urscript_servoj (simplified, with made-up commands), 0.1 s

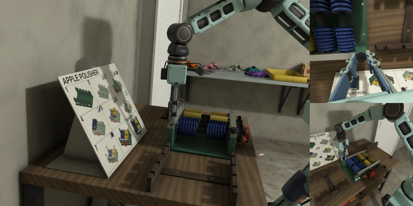R joints 3 47 31 80 -25 60 22, 588 158 117, 0 0 -100, -17 98 0, 26. Torso joints 366. Base. Camera 473 1152 400, 17 -96 -23, -98 -19 7
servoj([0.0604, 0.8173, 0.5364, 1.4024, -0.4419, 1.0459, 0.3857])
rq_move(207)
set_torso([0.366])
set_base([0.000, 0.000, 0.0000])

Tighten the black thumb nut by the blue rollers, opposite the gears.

servoj([-0.0206, 0.7926, 0.4062, 1.3943, -0.3410, 1.0214, 0.8367])
rq_move(222)
set_base([0.000, 0.000, -0.0002])
